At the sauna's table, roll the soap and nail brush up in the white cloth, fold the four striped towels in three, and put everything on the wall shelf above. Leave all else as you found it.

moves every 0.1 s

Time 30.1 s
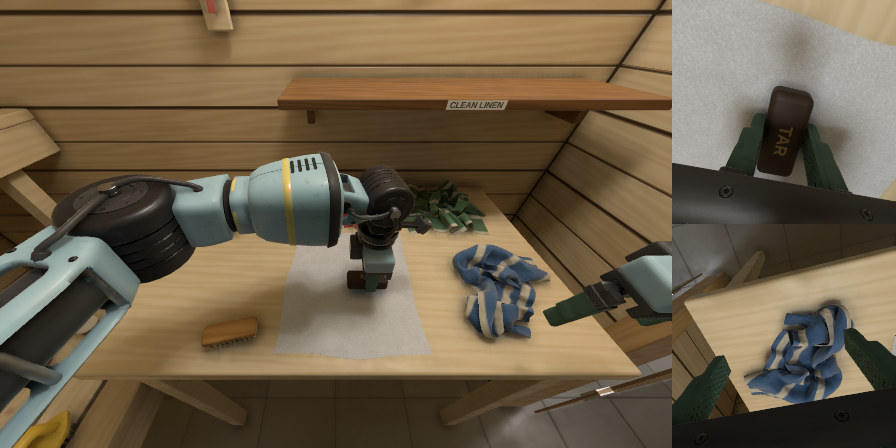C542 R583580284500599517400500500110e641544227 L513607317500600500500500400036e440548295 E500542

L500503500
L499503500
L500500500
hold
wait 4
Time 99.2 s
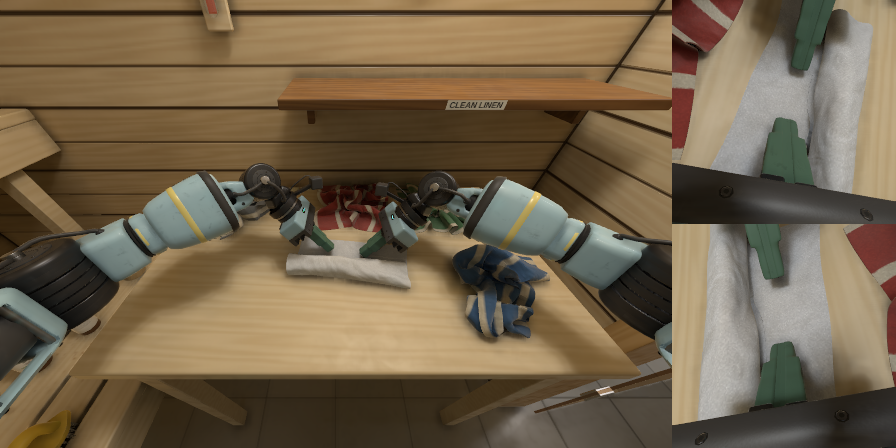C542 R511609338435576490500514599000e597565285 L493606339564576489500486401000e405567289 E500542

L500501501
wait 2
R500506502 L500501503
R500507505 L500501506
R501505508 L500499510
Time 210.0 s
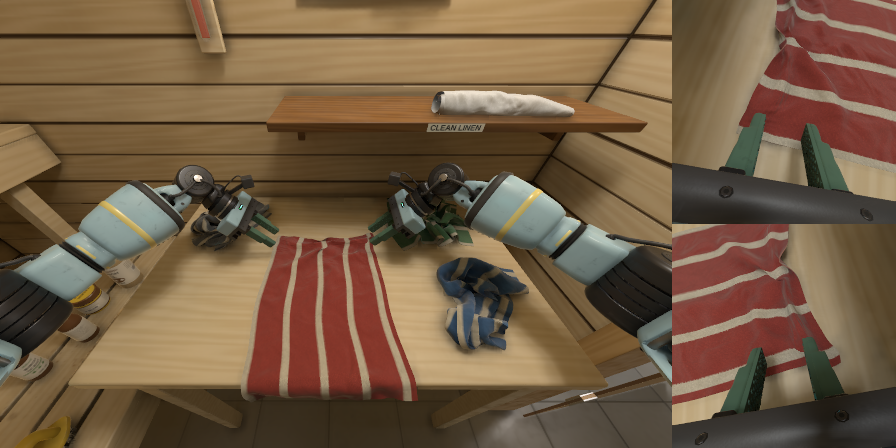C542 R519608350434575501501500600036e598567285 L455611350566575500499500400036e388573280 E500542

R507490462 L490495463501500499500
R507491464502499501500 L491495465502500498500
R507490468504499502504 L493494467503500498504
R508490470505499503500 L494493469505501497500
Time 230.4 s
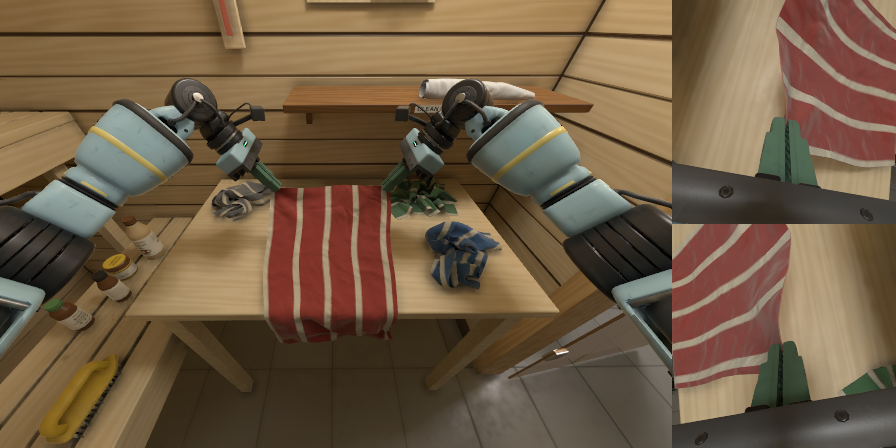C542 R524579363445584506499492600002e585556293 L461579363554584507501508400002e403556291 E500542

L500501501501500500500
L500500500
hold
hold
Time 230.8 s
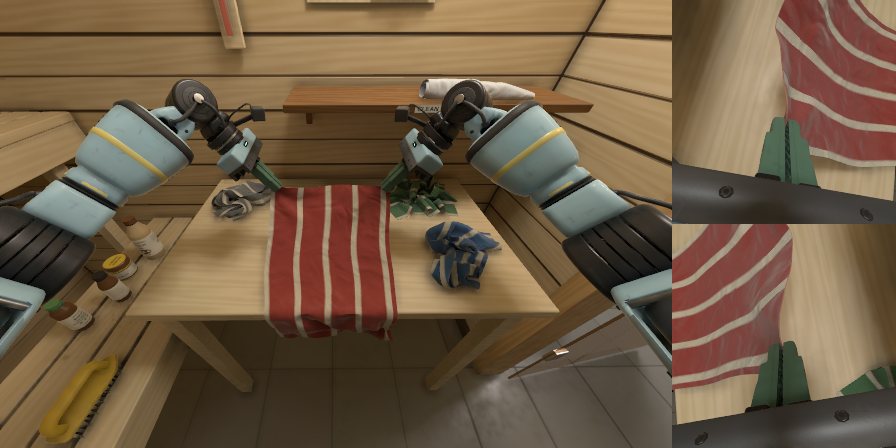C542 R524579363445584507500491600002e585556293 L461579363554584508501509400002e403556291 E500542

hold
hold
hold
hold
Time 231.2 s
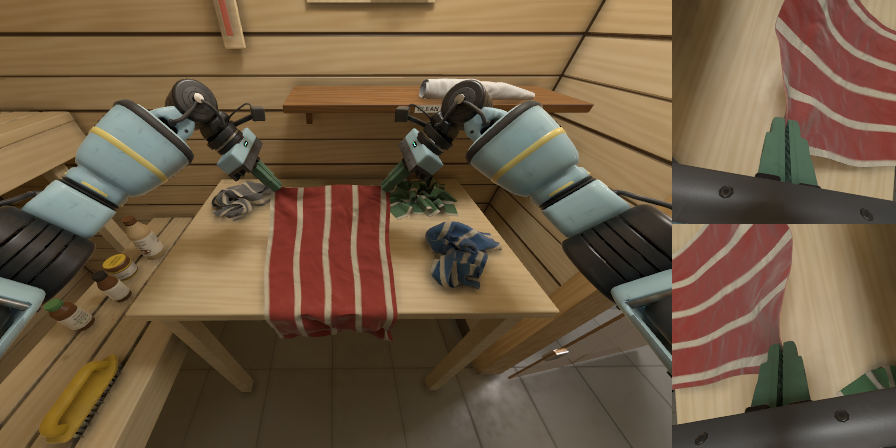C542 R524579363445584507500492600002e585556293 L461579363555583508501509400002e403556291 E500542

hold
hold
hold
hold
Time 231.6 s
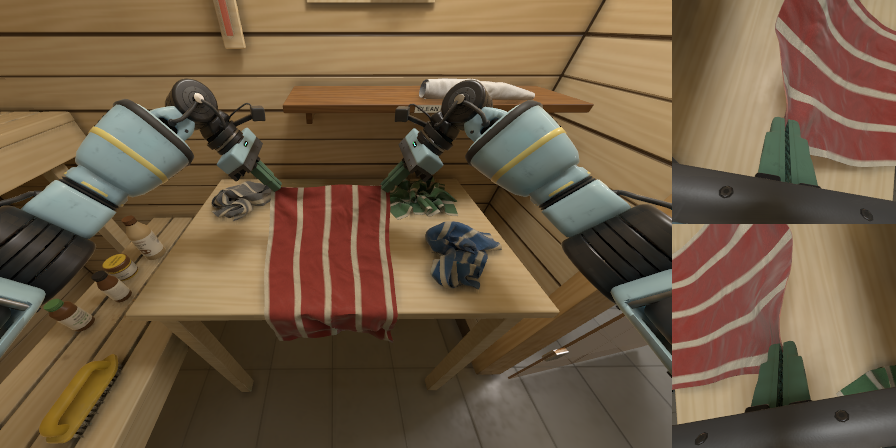C542 R524579363445584507500492600002e585556293 L461579363555583508501509400002e403556291 E500542

hold
hold
hold
hold
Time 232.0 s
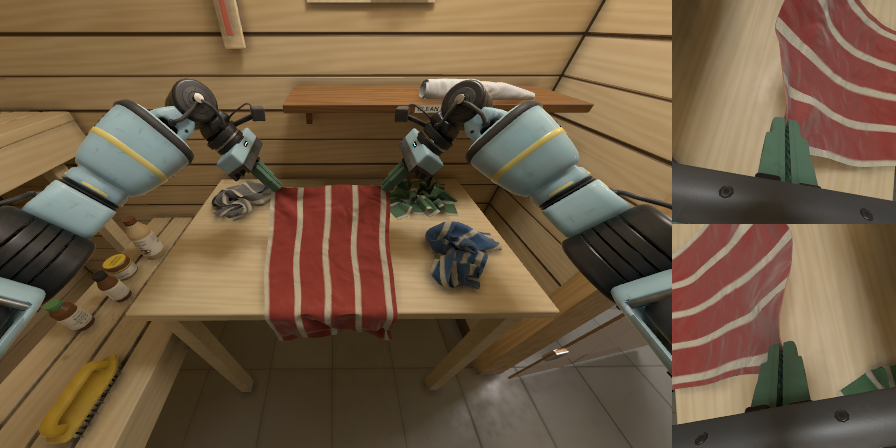C542 R524579363445583507500492600002e585556293 L461579363555583508501509400002e403556291 E500542

hold
hold
hold
hold
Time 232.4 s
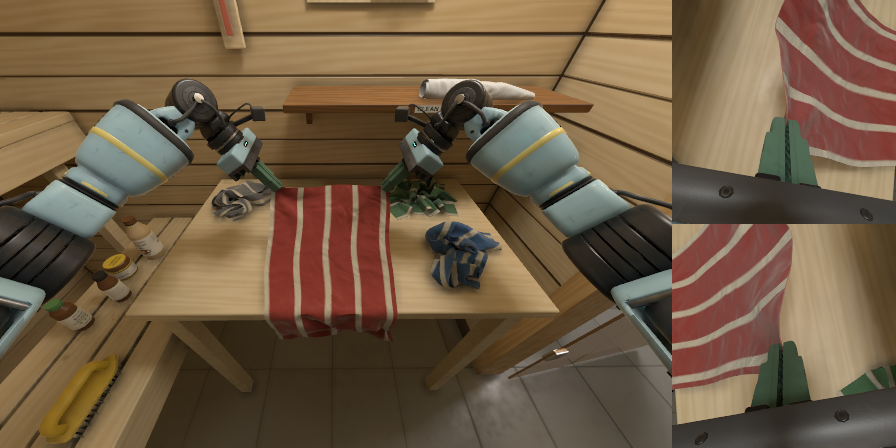C542 R524579363445584507500492600002e585556293 L461579363555583508501509400002e403556291 E500542

R500497501501500500500 L500498501501500500500
R500494502 L500494502
R500490503502500500500 L500490503501500500500
R500488503 L500488503502500500500
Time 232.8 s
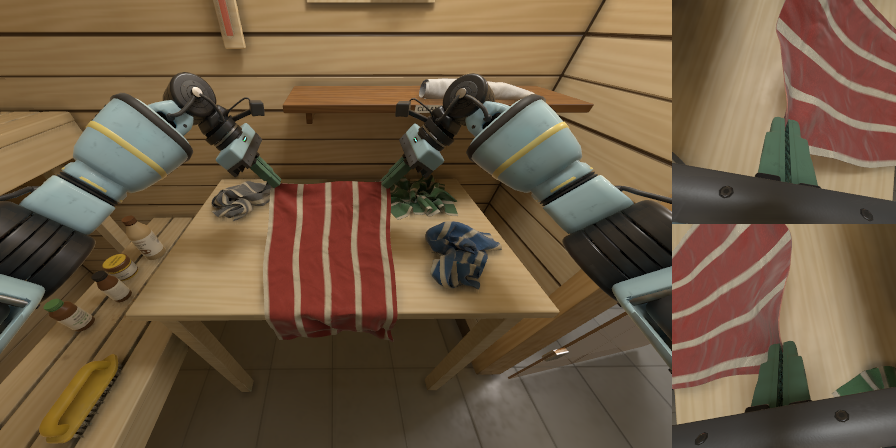C542 R524577364445583508499490600002e585555293 L461577364555583508501509400002e404554291 E500542

R501487504502500500500 L500487503
R501487504502500500500 L500487504502500500500
R501487504502500500500 L501487504502500500500
R500487504502500500500 L500487504502500500500
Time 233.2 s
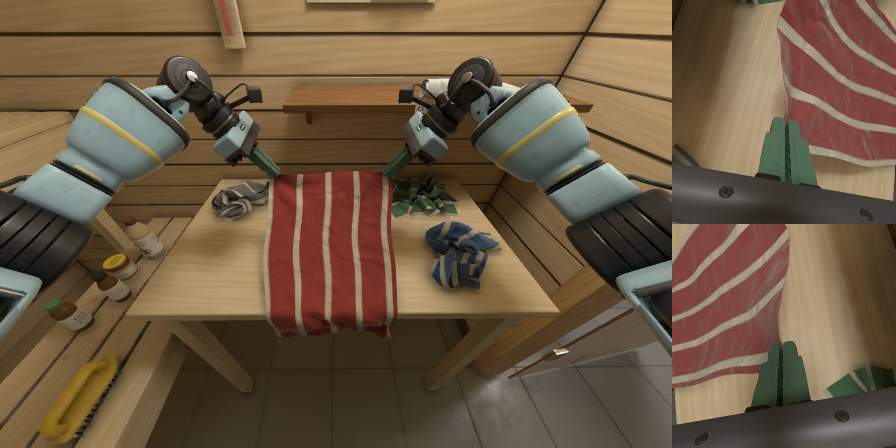C542 R524570366445583510500487599002e584551293 L461570366554583511501513401002e405551292 E500542

R500490503 L500490503
R500493502501500500500 L500493502501500500500
R500496501 L500496501
hold
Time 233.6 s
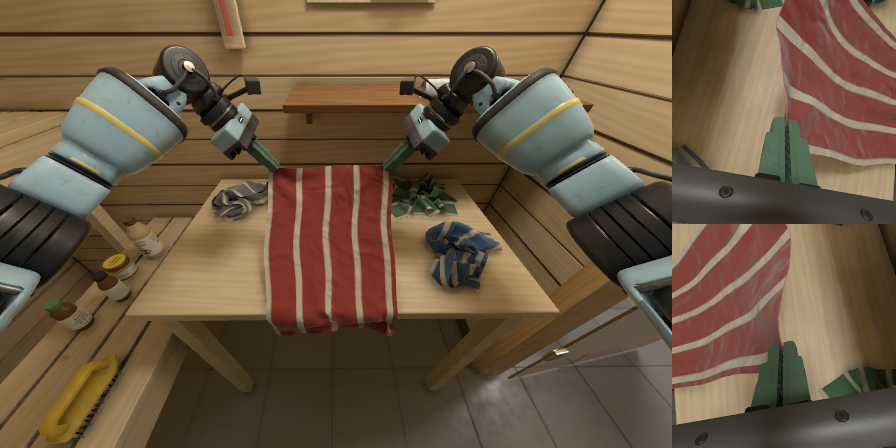C542 R524568367445583511500486599002e583549294 L461568366554583512501514401002e406549292 E500542

hold
hold
hold
hold
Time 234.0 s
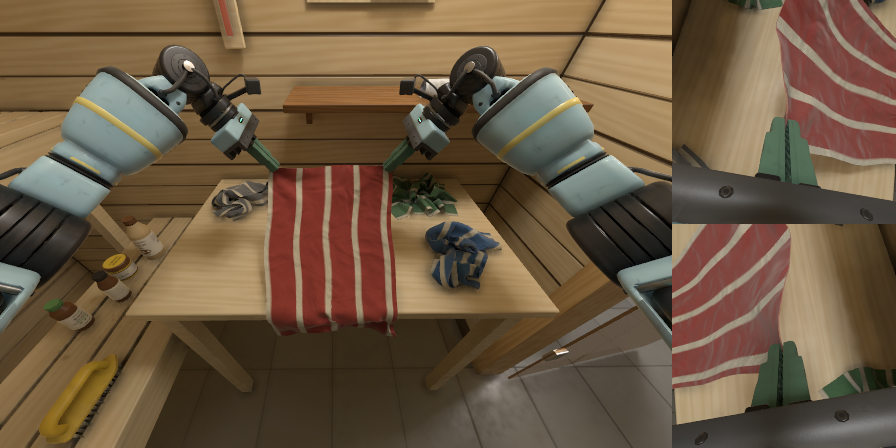C542 R524568367445583511500486599002e583549294 L461568366555583512501514401002e406549292 E500542

hold
hold
hold
hold
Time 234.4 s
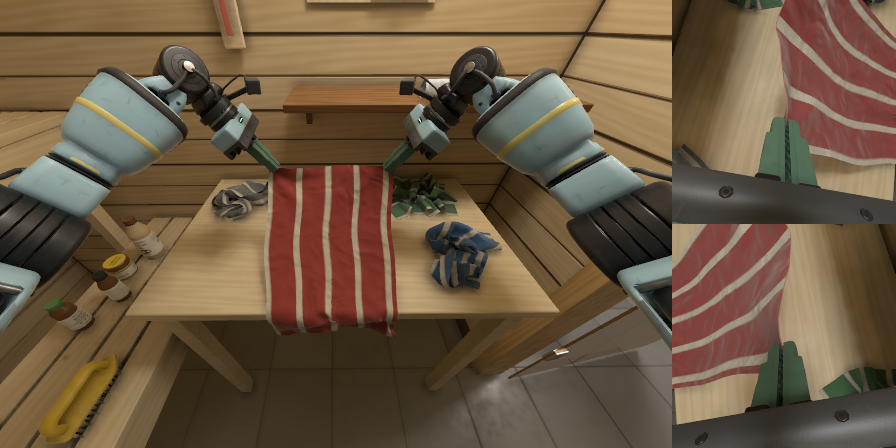C542 R524568367445583511500486599002e583549294 L461568366555583512501514401002e406549292 E500542

hold
hold
hold
R500498501501500500500 L500498501501501500500
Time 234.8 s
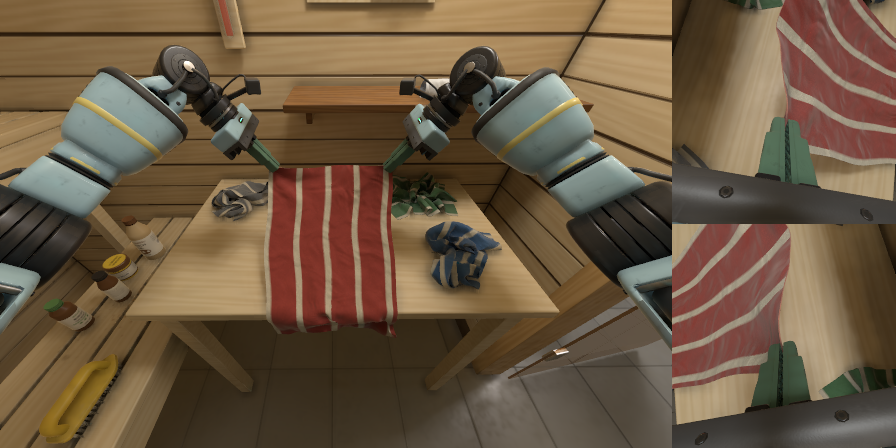C542 R524568367445583511500486599002e583549294 L461568366555583512501514401002e406549292 E500542

R500496501 L500496501502501500500
R500493501502500500500 L501493501502500500500
R500491502503500500500 L500491502502500500500
R501490502 L500490502503500500500
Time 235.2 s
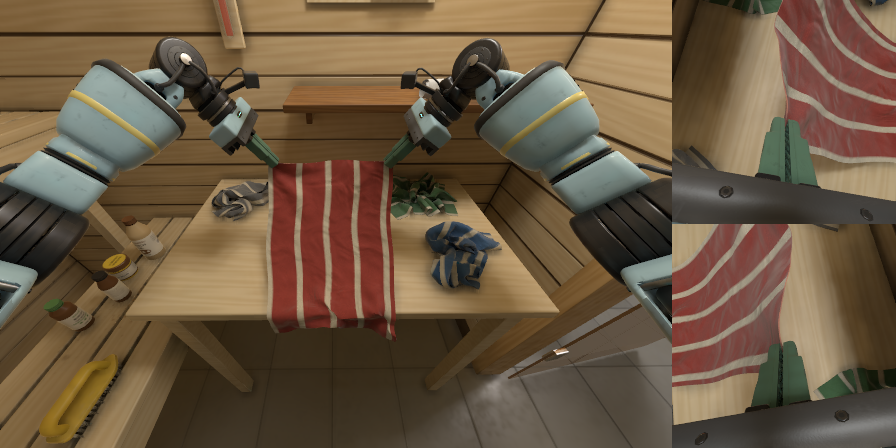C542 R524564367445583514500483599002e583548294 L461565367555583514500517401002e406548292 E500542

R501490502502500500500 L500490502503500500500
R500490502503500500500 L500490502503500500500
R500491502 L500490502
R500493502502501500500 L500492502502500500500
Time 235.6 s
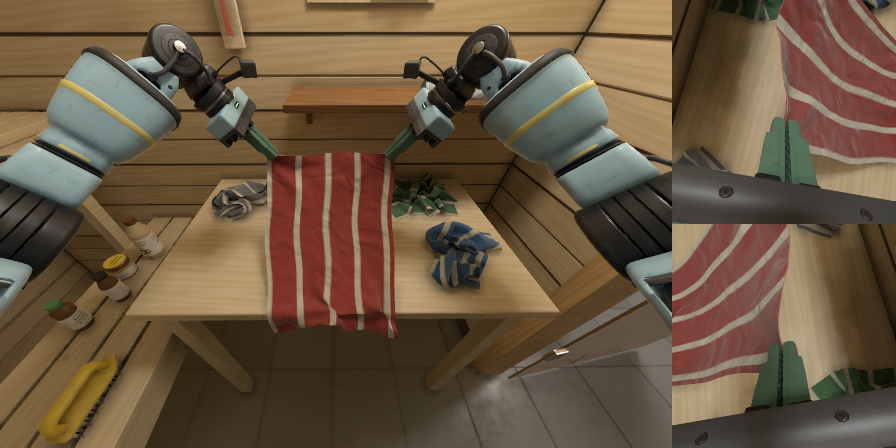C542 R525560368445582516500480598002e583546294 L461560368555582517500520402002e406546292 E500542

R500495501 L500495502
R500497501501500500500
R500499500 L500499500
hold
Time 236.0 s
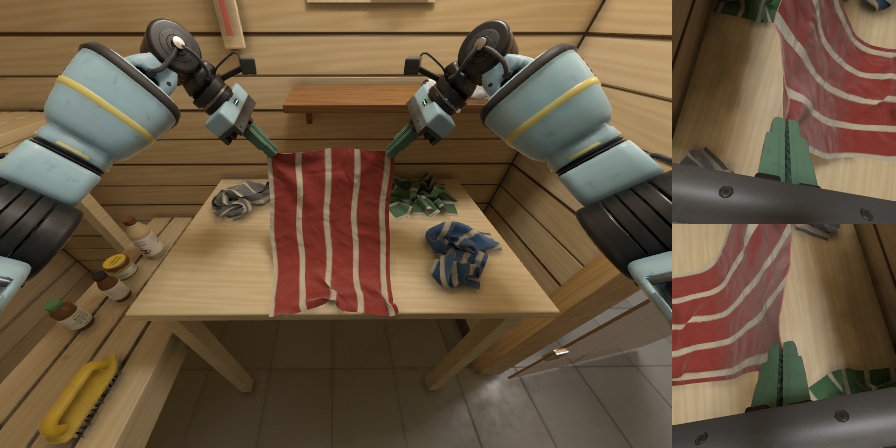C542 R525559368445582518500479598002e583545294 L461560368555582517500521402002e406545292 E500542

hold
hold
hold
hold
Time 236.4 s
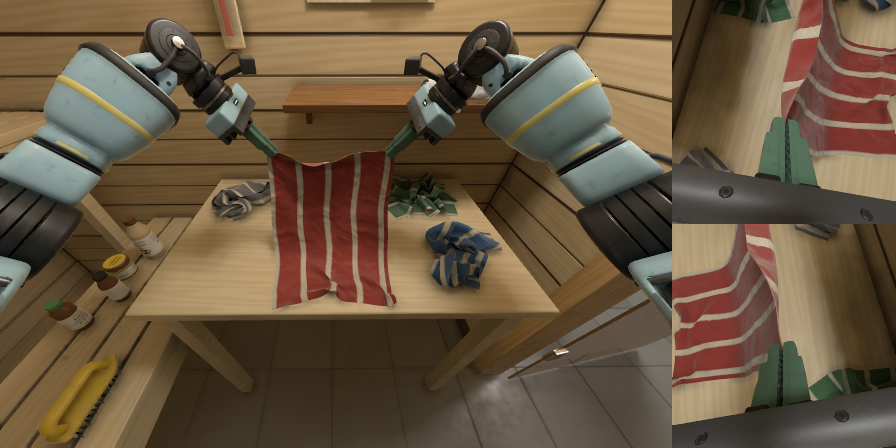C542 R525560368445582518500479598002e583545294 L461560368555582517500521402002e406545292 E500542

hold
hold
hold
hold
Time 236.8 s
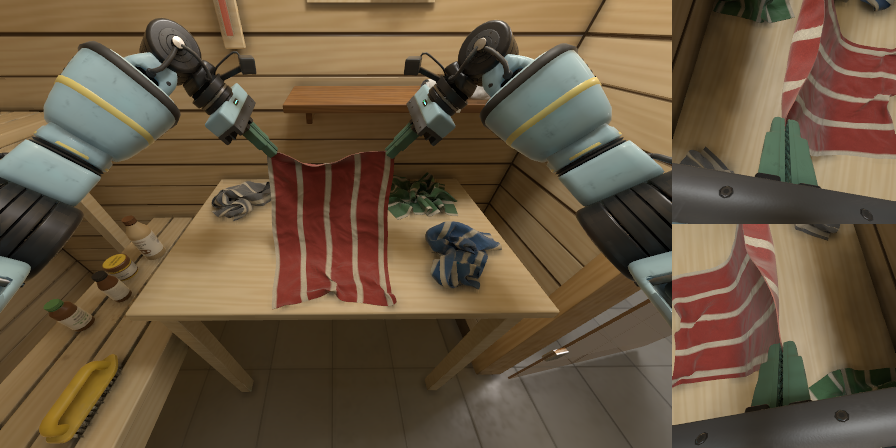C542 R525560368445582518500479598002e583545294 L461560368555582517500521402002e406545292 E500542

hold
hold
hold
hold
R500504502501500500500 L500504502502500500500
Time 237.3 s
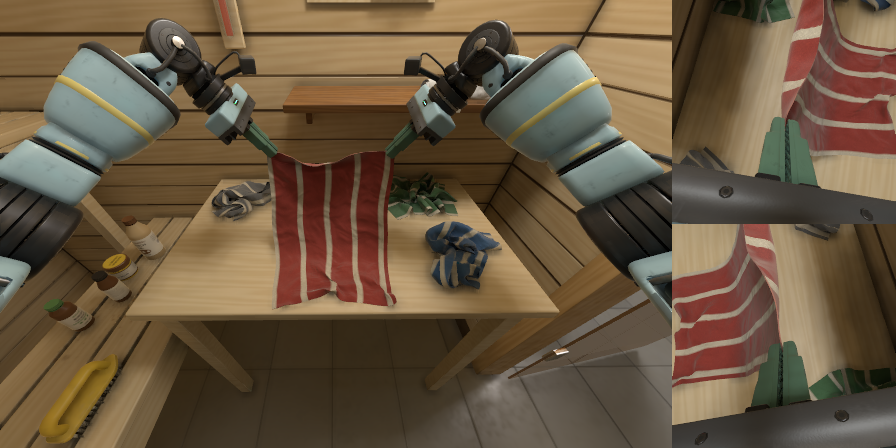C542 R525560368445582518500479598002e583545294 L461560368555582517500521402002e406545292 E500542

R500509504503500500500 L500509504503500500500
R500515507504500500500 L499515506504500500500
R500519508505500500500 L500518508505500500500
R500520509505500500500 L500520508505500500500
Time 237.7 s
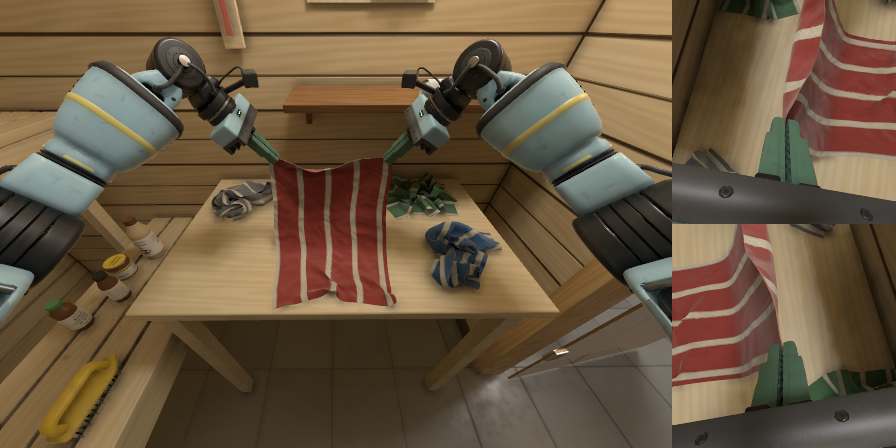C542 R524565371445581522500474597002e584549293 L461565371555581522500526404002e405549292 E500542

R500520508505500500500 L500520508505499500500
R500520507506500500500 L499521508505499500500
R500521507506500500500 L500521507506500500500
R501521507506501500500 L500521506506500500500
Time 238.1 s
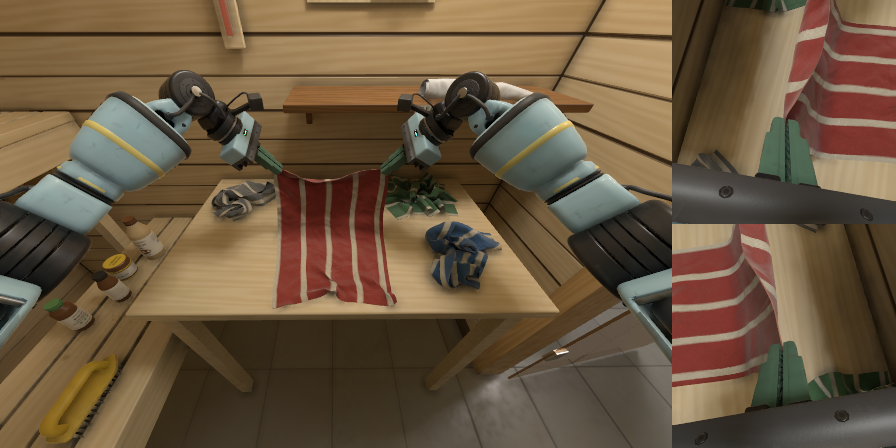C542 R524574374445579528500466594002e586555292 L461574374554579528500534406002e403555291 E500542

R500522506506501500500 L500522506506500500500
R500523506506500500500 L499523506506500500500
R500523506506500500500 L500522505506500500500
R501520505506500500500 L500520504506500500500
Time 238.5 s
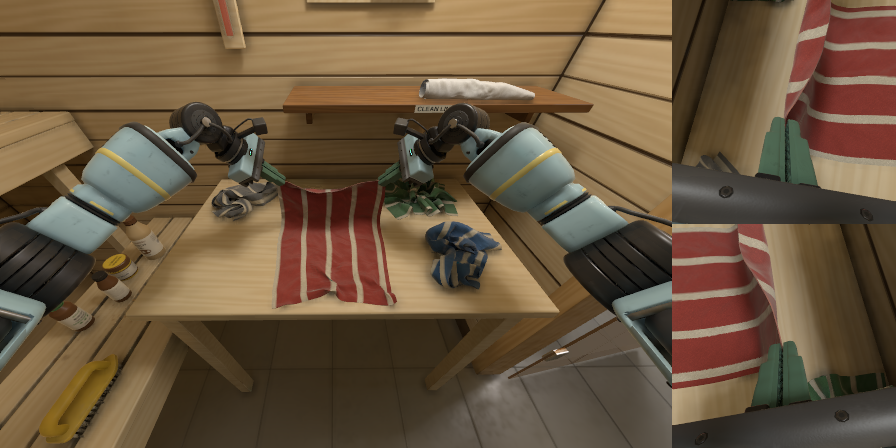C542 R524584377446576535500458591002e588562291 L461584376554576535500542409002e400561289 E500542

R500516502507500500500 L500517502507500500500
R501512497509500500500 L499512497509500500500
R501509490511500500500 L499509491511500500500
R501506483513500500500 L500507483512500500500
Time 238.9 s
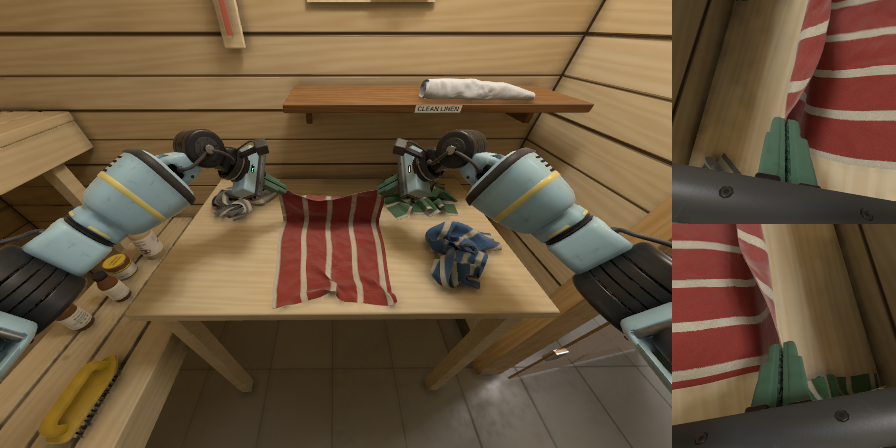C542 R525590375445571544500447585002e594568287 L461590375554571545500553415002e394568285 E500542

R500506479513500500500 L501506478513500500500
R500507479512500500500 L500506478512500500500
R500508481511500500500 L500508480511500500500
R500509483510500500500 L500510483510500500500e482509482
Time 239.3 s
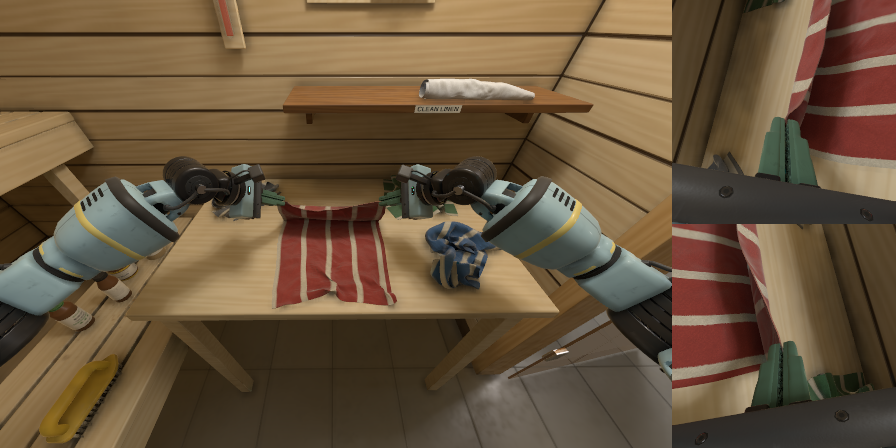C542 R525593366445562557500432574002e605575278 L461592366554562557500568426002e384574276 E500542

R500510484509500500500 L500511484509500500500
R500511485509500500500 L500512485509500500500
R500513485509500500500 L500513485509500500500
R501514486509500500500 L500513485508501500500
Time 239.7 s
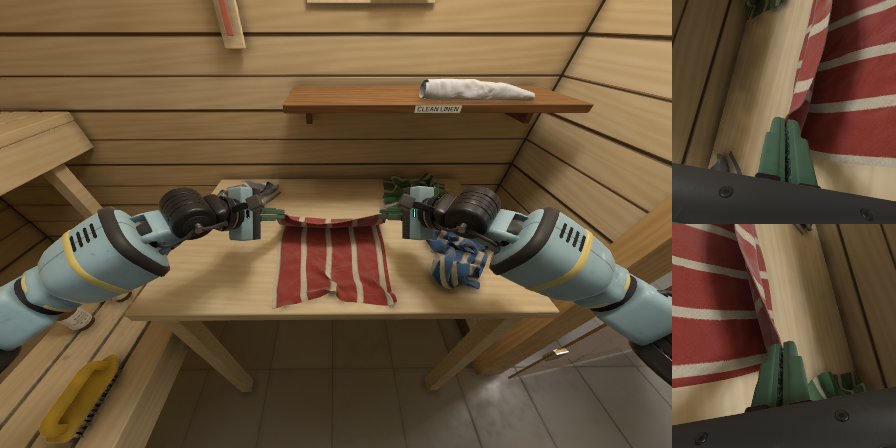C542 R524598359445553564500423564002e610580271 L461598359554554565500577436002e378578269 E500542

R501514487508501500500e509511485 L500514486508501500500
R500515487508501500500 L500515487509500500500
R500515487508500499500 L501515487509500500500
R500513490507500499500 L500513490507500500500
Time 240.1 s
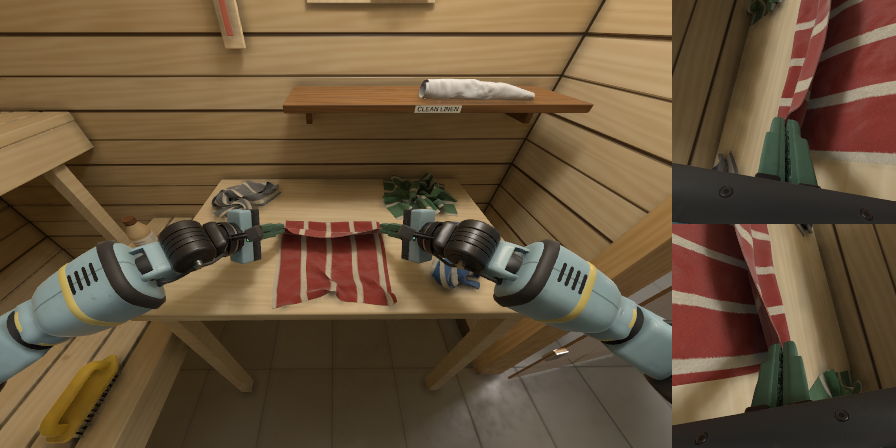C542 R525604353446545571500416554002e613586265 L461604353554545571500584446002e375585262 E500542

R500510493505500500500 L500509493505500500500
R500505497503500500500 L500505496
R500502499 L500502499
R500500500
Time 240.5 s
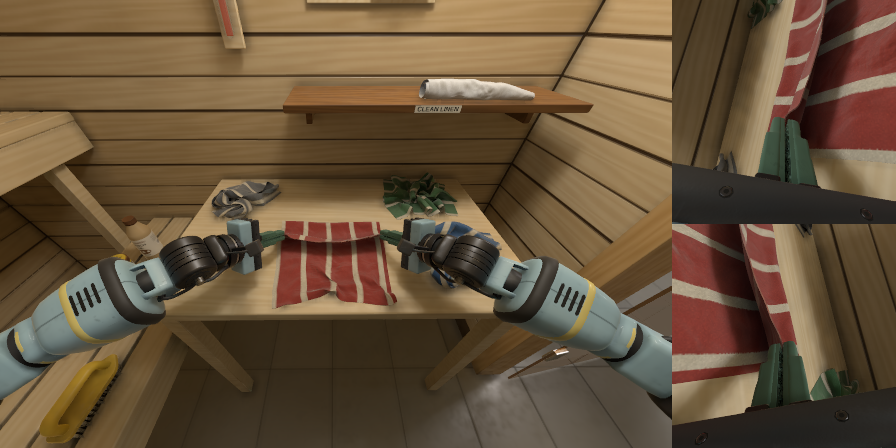C542 R524607351446542573500413550002e614589262 L461606351554542573500587450002e375588259 E500542

hold
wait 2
R500500500500500500526 L500500500500500500526
hold
hold
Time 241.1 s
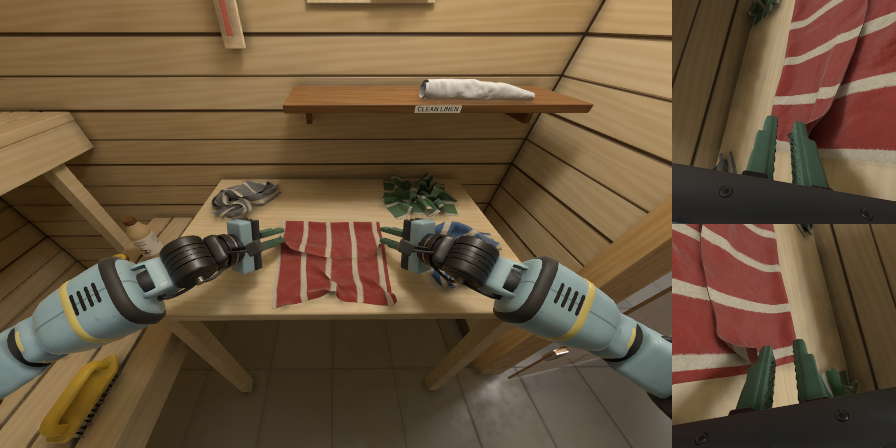C542 R525607351446542573500413550026e614589262 L461606351554542573500587450022e375588259 E500542

hold
hold
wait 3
R504497498 L496498498
R508494495500500500504 L492495494500500500504
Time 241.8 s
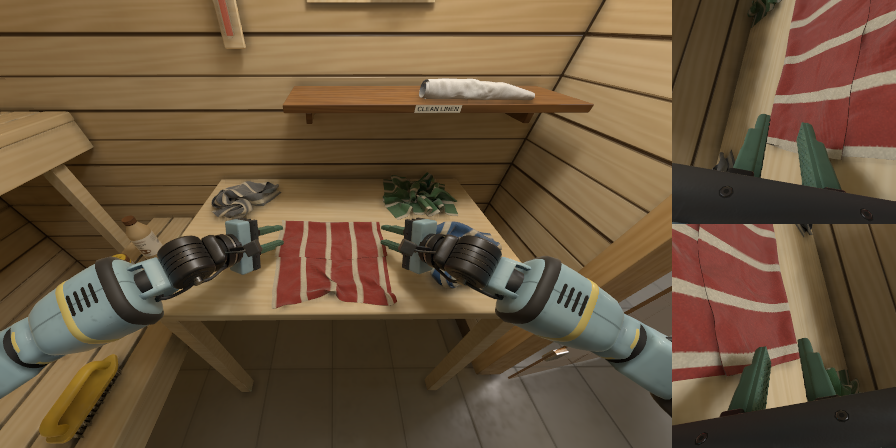C542 R526606351446542573500413550029e614589261 L460606350554542573500587450030e374587258 E500542

R511491490 L489491490
R511491486500500500505 L488490486500500500505
R508493482499500500500 L492493482499500500500
R504497478498500500511 L497497478498500500511
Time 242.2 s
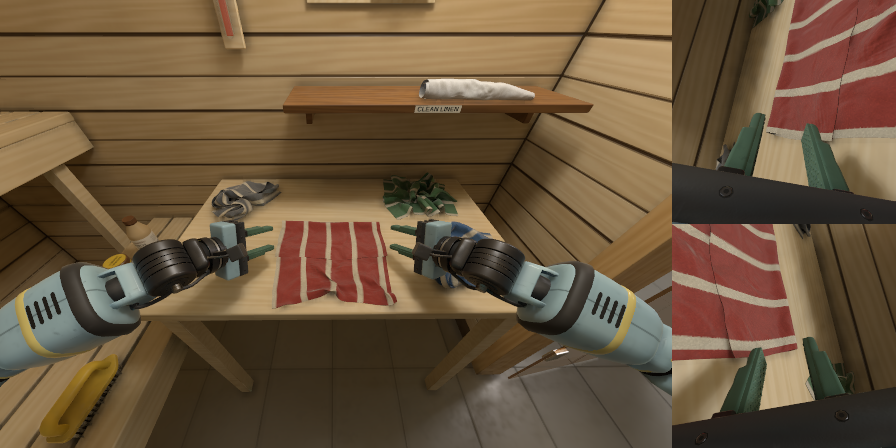C542 R530602344446543572500414551044e619586257 L456603344554543572500586449044e369584254 E500542

R498500470497500500500 L504500470497500499500
R493501462496500500510 L510501462496500499510e493500487
R489502456495500500500 L515502455495500500500
R487503453494500500511 L517503452494500500511
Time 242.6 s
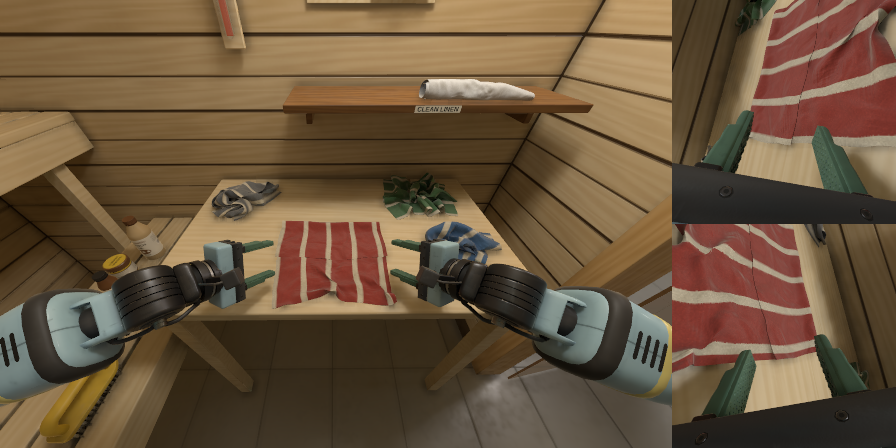C542 R526603327446547569500417556065e622587251 L461603327554547570500583444065e366585248 E500542

R486503453494499500500e503504491 L518504453494500500500
R487503457495499500511e501504493 L517503458495500500510
R490504466495500500500e499505495 L514503467495500500500
R492505476495500500500e498505498 L509505476495500500500
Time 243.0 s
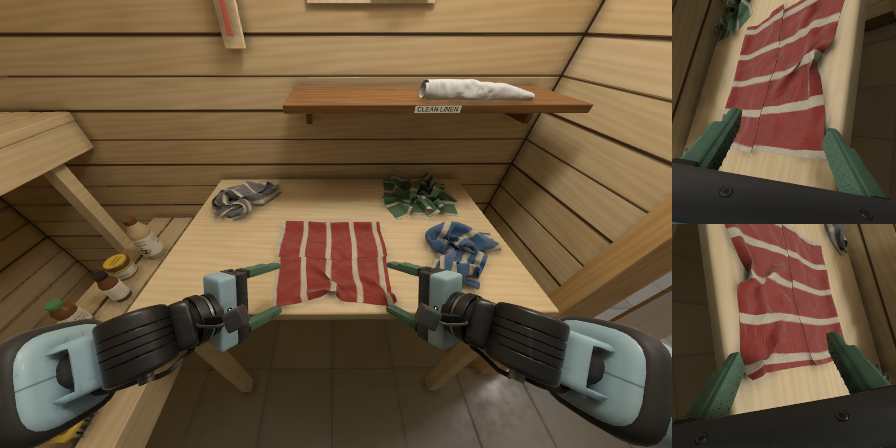C542 R522604310445552565500422562080e623590248 L467604310554552566501578438079e367589245 E500542

R496508487 L505509487497500500500
R498514495498500500500 L502514495
R500522499 L501521499
R500527500 L500528499
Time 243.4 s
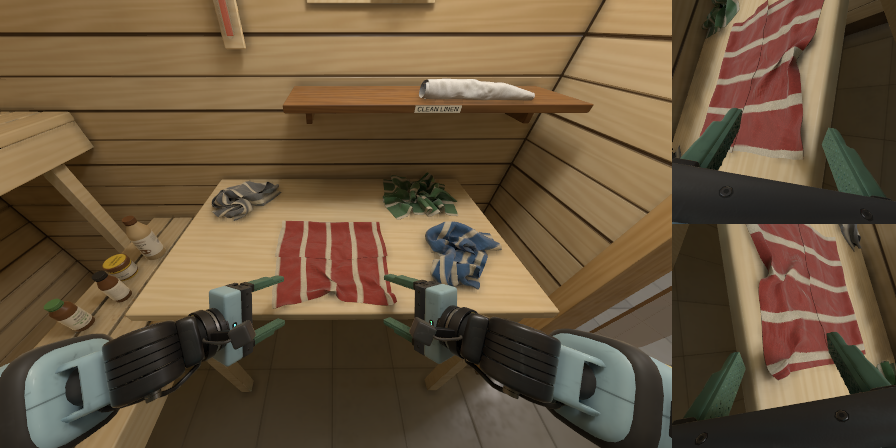C542 R521611308445554564500424565080e622592246 L468611308554553565501577436079e368592243 E500542

R500526500 L500526500
R500520500 L500519500
R500511500 L500510500
hold
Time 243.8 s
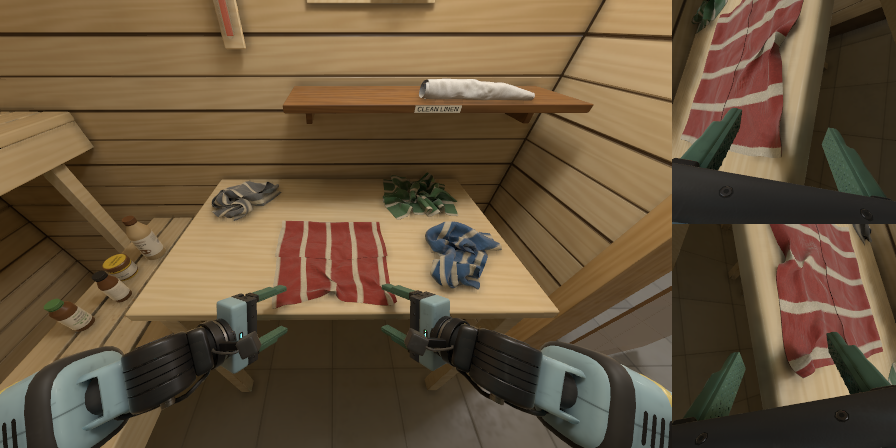C542 R521618308445554564500424564080e622595242 L468618307554553565501577436079e369595239 E500542

hold
L499500500499500500500
hold
hold
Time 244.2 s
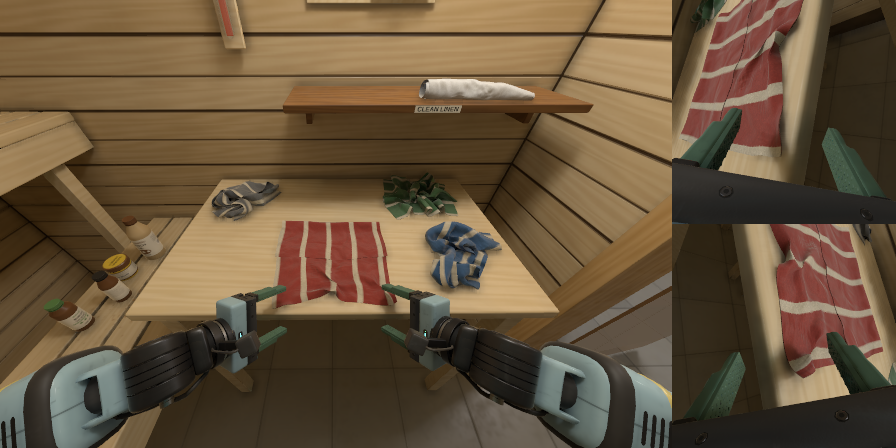C542 R521618308445554564500424564080e622595242 L468618307554554565501577436079e368595239 E500542

R500507501e497506495 L500507501
R499514502e493515489 L499514501e503507493
R498517503e489521485 L499517501e505513488
R498516502e489520486 L499516501e506514487
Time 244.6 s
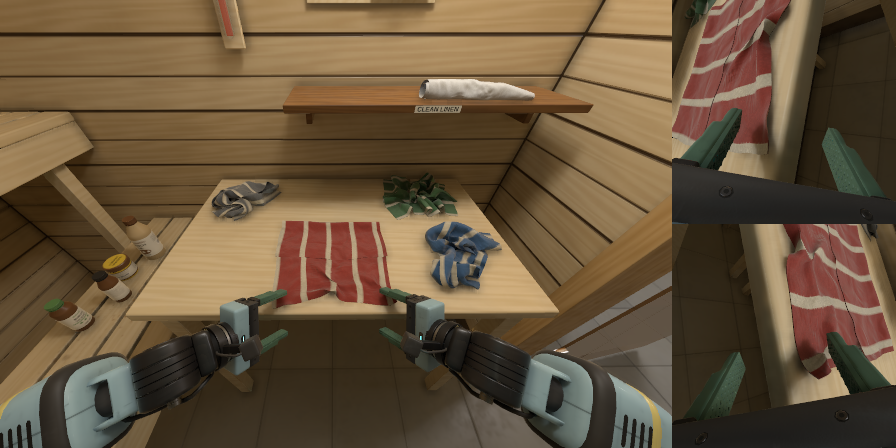C542 R520624309445554564500424564080e619601238 L467624308554554565501576436079e370597237 E500542

R499510501e493512491 L500510500500501501500e504509492
L500503500e502503497
Le500501499
hold
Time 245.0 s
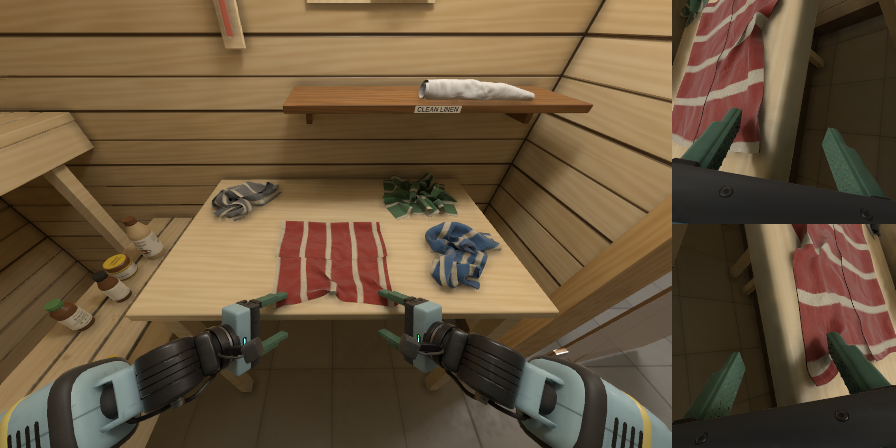C542 R520626309445554564500423564080e617604236 L467626308554554564500576436079e371600234 E500542

L500500500
hold
R499499500
L500500501
hold
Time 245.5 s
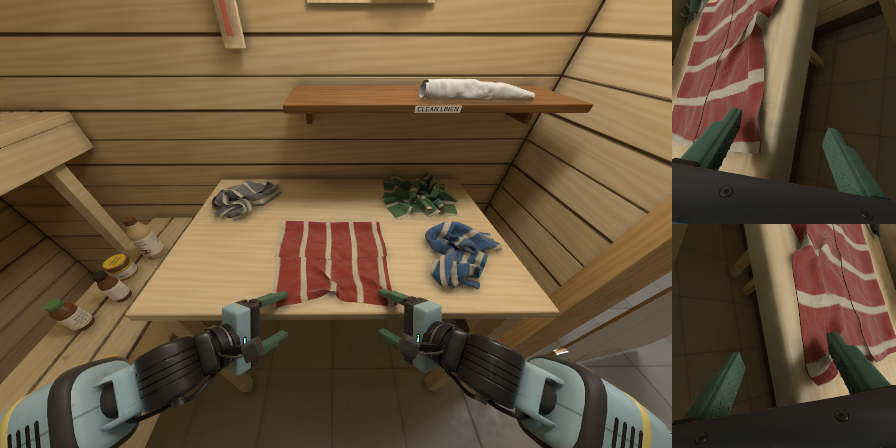C542 R520625309445554564500423564080e617604236 L467626308554554564500577436079e371600235 E500542

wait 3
R500501500
R500502500 L501501500
R500502500 L501502499
R500502500e498503496 L500503499
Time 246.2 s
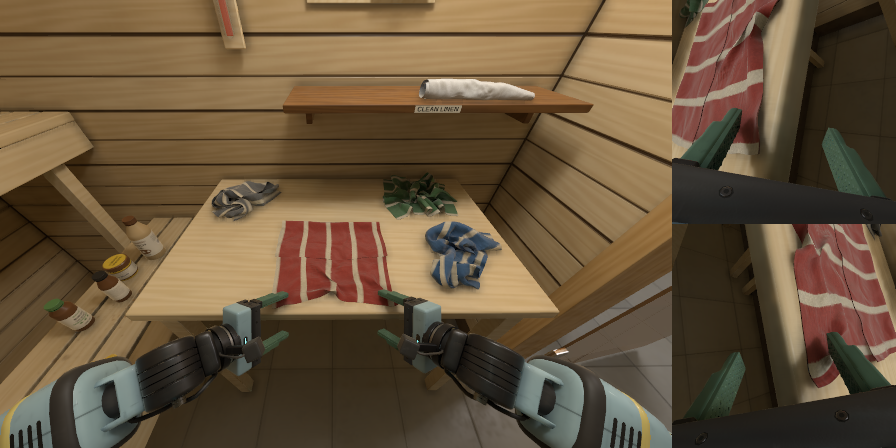C542 R520626309445554564500423564080e617604236 L468626308554554564500577436079e371600235 E500542

R500502499e498504495 L499502500501499499500
R501503499e499503496 L500502500e502505495
Re499503498 L500502499500500500500e503505496
R500502500 L500501500e502503498
